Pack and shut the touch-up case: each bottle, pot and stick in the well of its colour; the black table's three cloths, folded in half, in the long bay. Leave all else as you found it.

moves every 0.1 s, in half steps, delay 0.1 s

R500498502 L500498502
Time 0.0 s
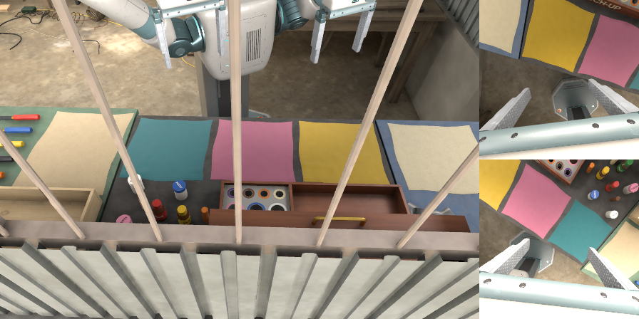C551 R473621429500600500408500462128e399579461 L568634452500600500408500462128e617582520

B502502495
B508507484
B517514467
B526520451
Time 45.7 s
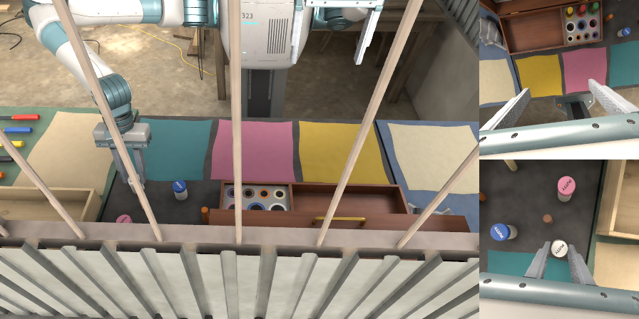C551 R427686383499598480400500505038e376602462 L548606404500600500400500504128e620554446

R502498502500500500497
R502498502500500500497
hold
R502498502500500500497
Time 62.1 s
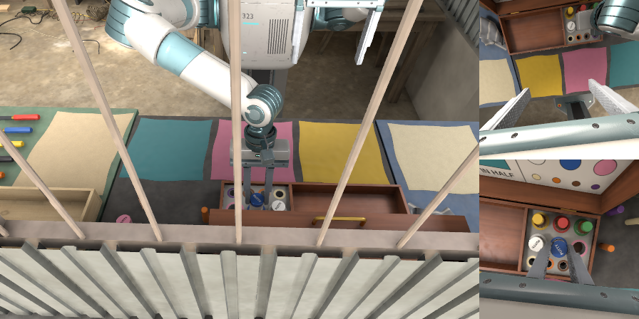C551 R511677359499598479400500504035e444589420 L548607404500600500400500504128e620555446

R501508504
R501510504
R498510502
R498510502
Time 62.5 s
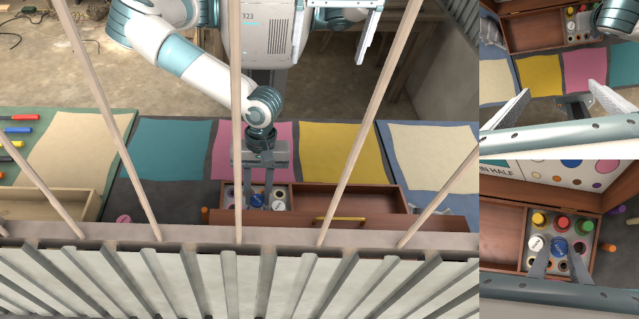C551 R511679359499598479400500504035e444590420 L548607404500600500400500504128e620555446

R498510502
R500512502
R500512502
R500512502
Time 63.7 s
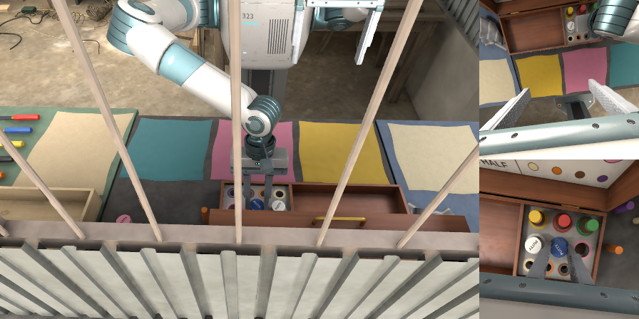C551 R511685359499598479400500504035e444593419 L548607404500600500400500504128e620555446

hold
hold
R498502502500500500508
hold
hold
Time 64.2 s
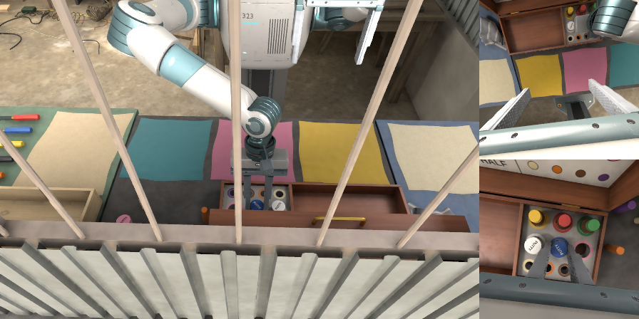C551 R511685359499598479400500505037e444594419 L548606404500600500400500504128e620555446

hold
hold
hold
R500488502
R498476502
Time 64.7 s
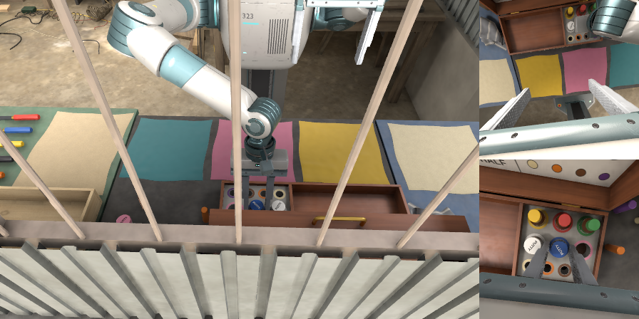C551 R511686359499598479400500504043e444594419 L548607404500600500400500504128e620555446

R490456500
R476442500500500500503
R442446496e459476518
R409462492500500500503e435484522
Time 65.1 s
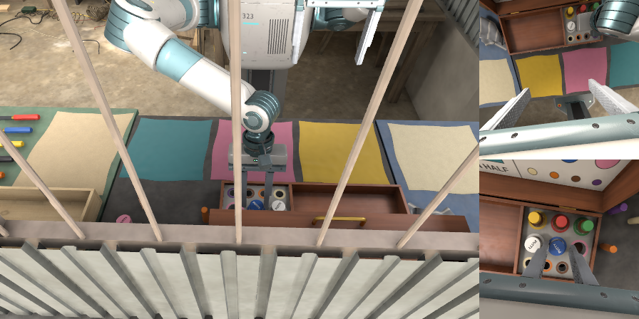C551 R509680359499598479400500505046e443592420 L548607404500600500400500504128e620555446

R382482489e415496526
R370492489e407506527
R366498488e406512529
R366498488500500500503e408516531
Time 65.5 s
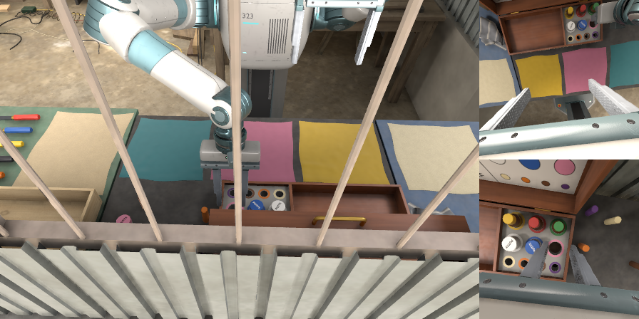C551 R492677357499598479400500505047e431590424 L548607404500600500400500504128e620554446

R366498490e412518532
R366498490e417518534
R364498490e419520535
R364498488500500500503e425520534
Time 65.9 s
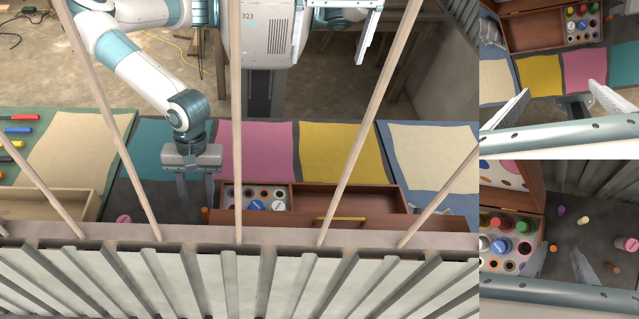C551 R472677355499598479400500504050e416591429 L548607404500600500400500504128e620555446

R364498488
R366498488
R366498488
R368500488500502502503
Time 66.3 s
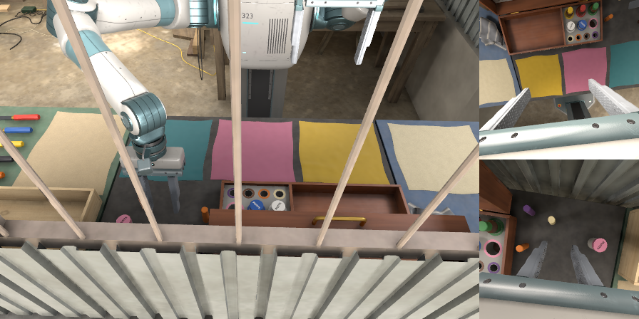C551 R451677353500598479400500504053e404594435 L548606404500600500400500504128e620554446

R372506489
R382516491e462524523
R413534494
R449548497
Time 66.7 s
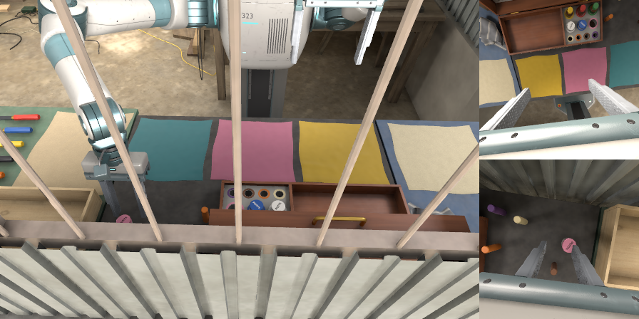C551 R431678351499598480400500505056e396598441 L548607404500600500400500504128e620554446

R478548500
R492540501
R498524502
hold
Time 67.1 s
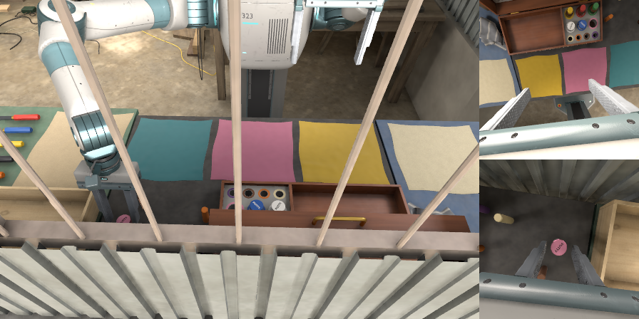C551 R426685351499598480400500505056e393602441 L548607404500600500400500504128e620554446

hold
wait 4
R502496502
R504496501
hold
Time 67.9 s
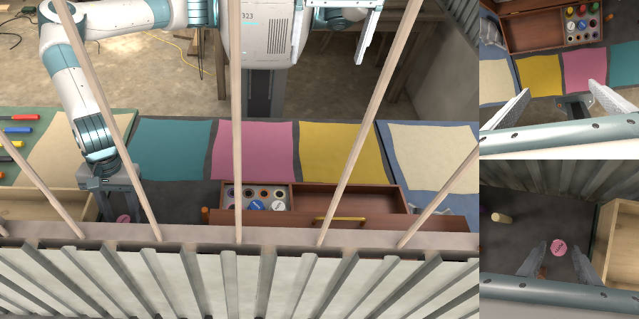C551 R426687351499598479400500505056e393603441 L548606404500600500400500504128e620554446

hold
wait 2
R500498502500500500497
hold
R502498502500500500497
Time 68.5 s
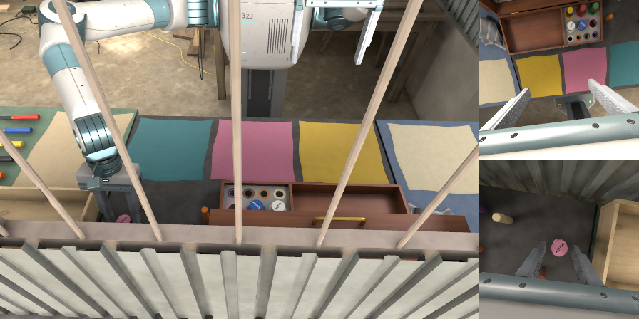C551 R427686351499598479400500505055e393603441 L548607404500600500400500504128e620554446

R502498502500500500497
R502498502500500500497
R500498502500500500497
R500496502500500500497
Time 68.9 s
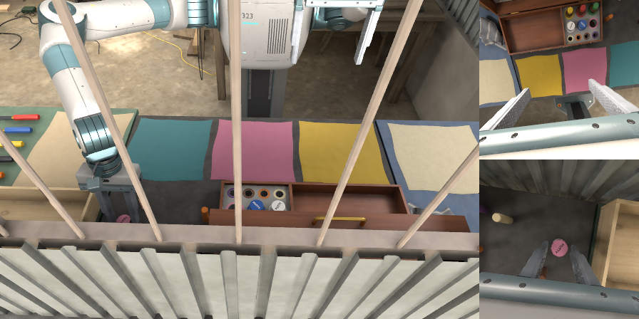C551 R427687351499598480400500505049e393603441 L548607404500600500400500504128e620554446

R501496504500500500497
R501496504500500500497
R502498502500500500497
R502498502498500500497
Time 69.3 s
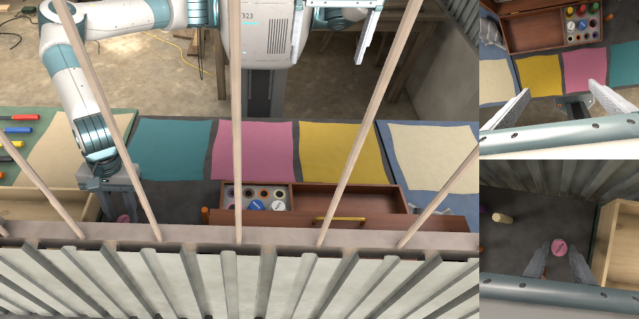C551 R427686351499598480400500505043e393603441 L548607404500600500400500504128e620554446

R502498502498500500497
R500498502500500500497
R500496502500500500497
R500498502500500500497
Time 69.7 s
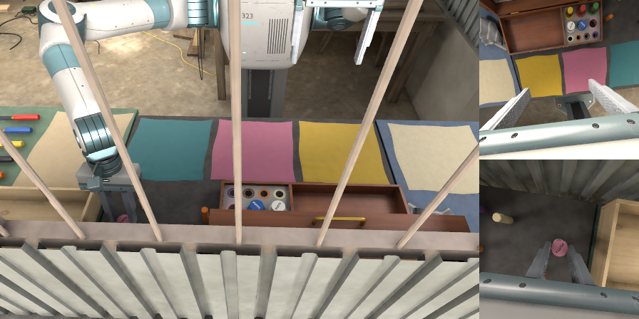C551 R427687351499598479400500505037e393603441 L548607404500600500400500504128e620554446

R502498502500500500497
hold
R502498502500500500497
R502498502500500500497
hold
R502498502500500500497
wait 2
R502488502
R502474502
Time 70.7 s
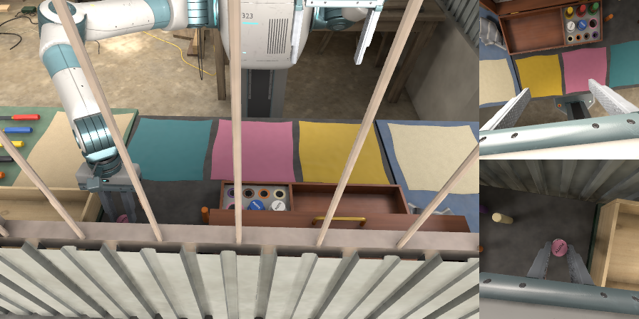C551 R427686351499598480400500505034e393603441 L548606404500600500400500504128e620554446

R500448502
R503424504
R520404507e515458503
R542396509e525448502
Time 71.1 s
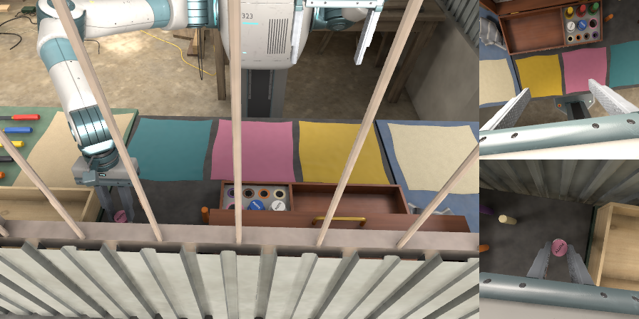C551 R427679351499598480400500505034e393601442 L548607404500600500400500504128e620554446

R577418512e537452489
R605448517e547460479
R626474520500498500500e553470470
R634490520e561476464
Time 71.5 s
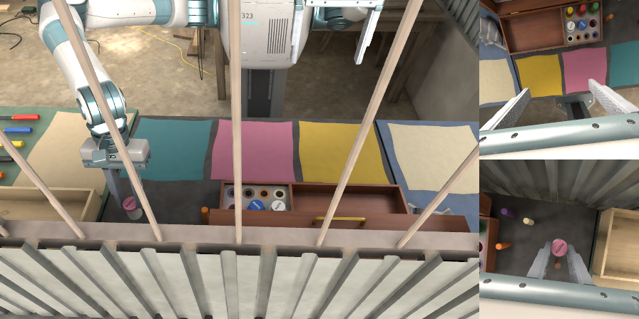C551 R438668352499598479400500505034e397593442 L548606404500600500400500504128e620554446

R638494521e564478462
R638496521e570480461
R638498523
R638498523
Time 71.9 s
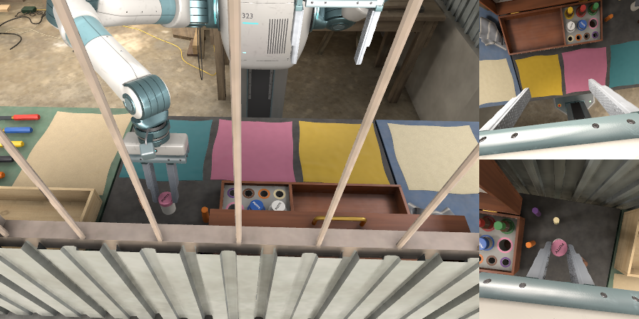C551 R459667355499598479400500504034e406589437 L548606404500600500400500504128e620554446

R638498521
R638498521
R636504522e590490461
R628514521e587492466
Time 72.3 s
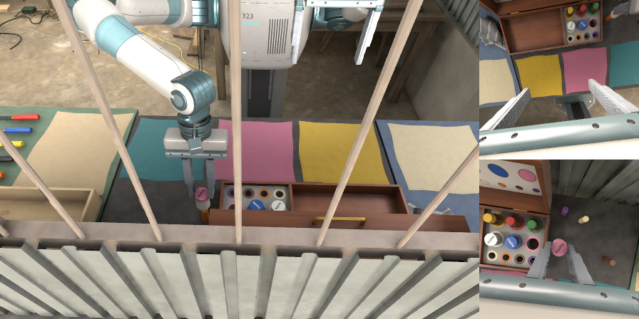C551 R480667358499598479400500504034e418586431 L548607404500600500400500504128e620554446

R603530518
R574544513
R540548509
R519542505
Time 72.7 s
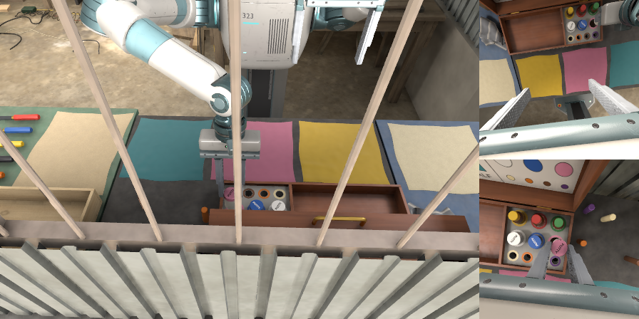C551 R495672360499598479400500504034e430586426 L548607404500600500400500504128e620554446

R505526503
hold
hold
hold
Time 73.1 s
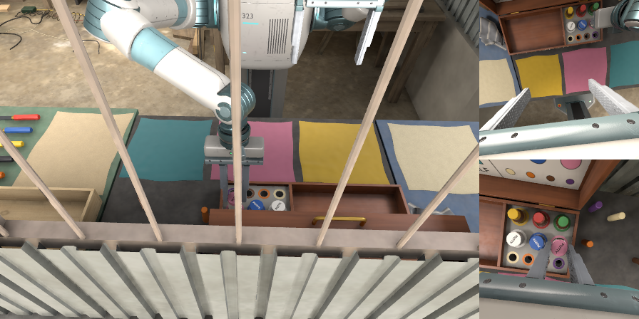C551 R497676361499598479400500504034e432588424 L548607404500600500400500504128e620554446

R500498502
hold
R500498502
R500500502
R498502500
R498506500
R498508500
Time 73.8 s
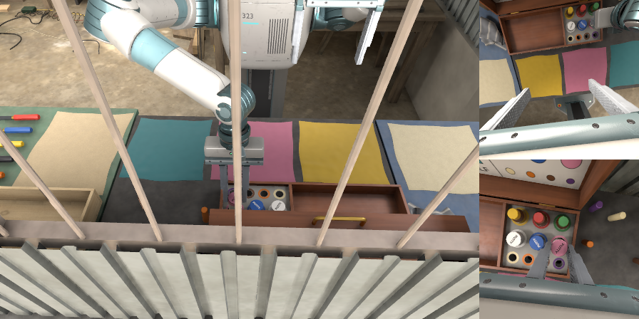C551 R497677361499598479400500504034e432589424 L548607404500600500400500504128e620554446

R498510502
R500512502
R500512502
R500512502
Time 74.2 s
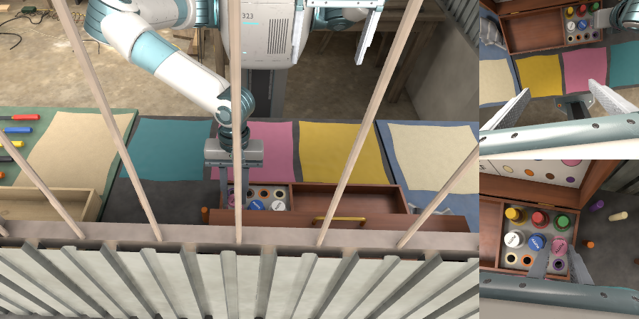C551 R497679360499598479400500504034e431589424 L548607404500600500400500504128e620554446

R500512502
R500512502
R500512502
R498510502
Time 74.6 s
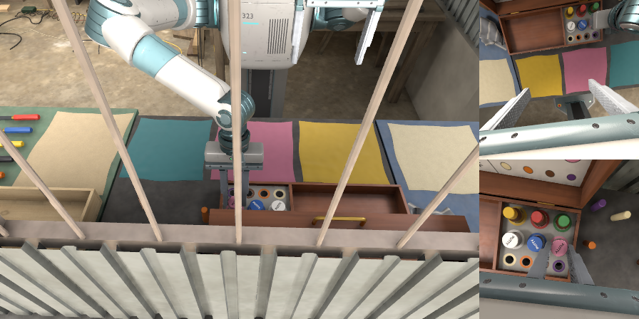C551 R497681360499598479400500504034e432591423 L548607404500600500400500504128e620554446

R498510502
R498512502
R500512502
R500512502
